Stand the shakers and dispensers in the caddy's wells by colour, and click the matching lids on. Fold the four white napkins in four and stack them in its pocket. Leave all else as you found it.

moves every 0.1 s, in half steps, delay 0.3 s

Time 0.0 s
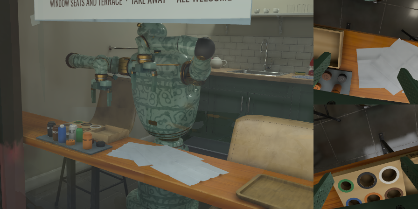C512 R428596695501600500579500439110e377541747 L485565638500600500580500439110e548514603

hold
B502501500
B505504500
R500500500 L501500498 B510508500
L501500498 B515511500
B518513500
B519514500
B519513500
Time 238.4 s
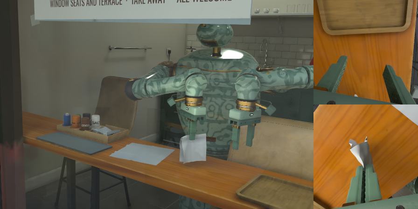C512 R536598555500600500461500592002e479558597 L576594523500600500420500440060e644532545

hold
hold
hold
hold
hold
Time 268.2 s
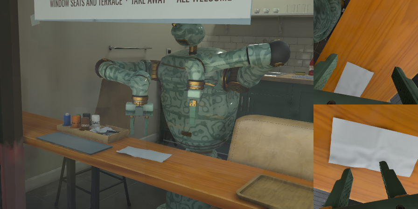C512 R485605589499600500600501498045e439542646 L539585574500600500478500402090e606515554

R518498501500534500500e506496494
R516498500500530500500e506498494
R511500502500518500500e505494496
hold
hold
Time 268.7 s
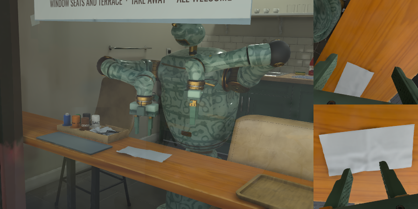C512 R490605590500600500594500467045e441539643 L539585574500600500478500402090e606515554

R500498500500500500500
R500502500
R500522500
R499544502
R499554502
R499554502
R499554502
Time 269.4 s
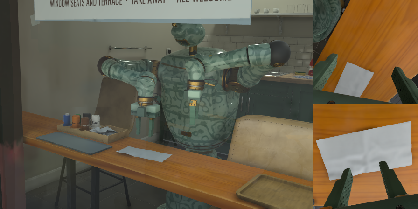C512 R491609590500600500592501462045e442541642 L539585574500600500478500402090e606515554

R500550500
R500538500
R500524500
R499516502
R499512502
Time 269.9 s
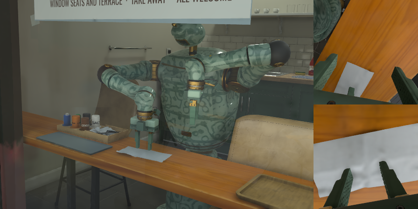C512 R490622590500600500592500462045e442549642 L539585574500600500478500402090e606515554

R500508500
hold
hold
hold
R499504502500502500490
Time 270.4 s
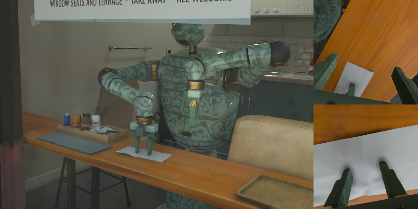C512 R490626590500600500592500462045e443552642 L539585574500600500478500402090e606515554

hold
hold
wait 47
R500504500502500501490
R500504500502500501490
R499504502500500500497
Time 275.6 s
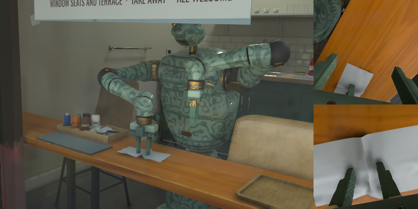C512 R490626590500600500592500461035e442552642 L539585574500600500478500402090e606515554

hold
R499504502500500500490
hold
hold
hold
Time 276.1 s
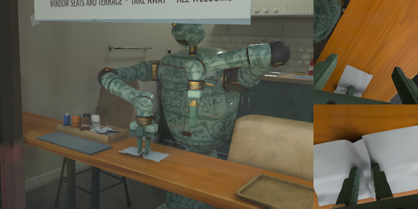C512 R490626590500600500592500461012e442552642 L539585574500600500478500402090e606515554

R502504501500500500494
R502504501500500500494
R501504503502500501495
hold
hold
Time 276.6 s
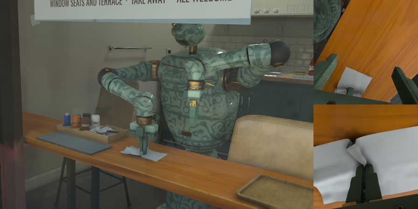C512 R490626590500600500592500461003e442552642 L539585574500600500478500402090e606515554

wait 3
R500492500
R502478501
R502468501
R501464503
R500458500
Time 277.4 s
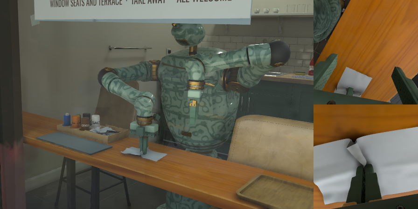C512 R490626590500600500592500461002e443552642 L539585574500600500478500402090e606515554

R500450500
R502444501500498500500
R502444501
R502446501
R502444501
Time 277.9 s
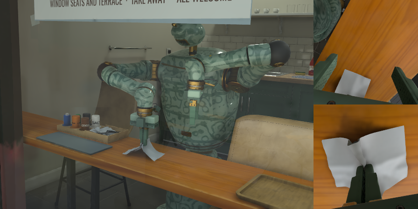C512 R490615590500600500592501461002e442545642 L539585574500600500478500402090e606515554

R500444500
R499448502
R501468503
R502490501
hold
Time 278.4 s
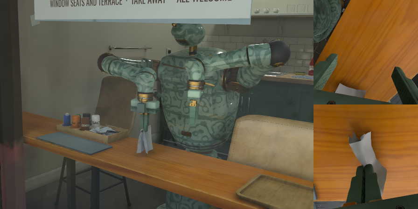C512 R490599590499600500592501462002e442532644 L539585574500600500478500402090e606515554

R500500500498500499500
hold
hold
hold
hold
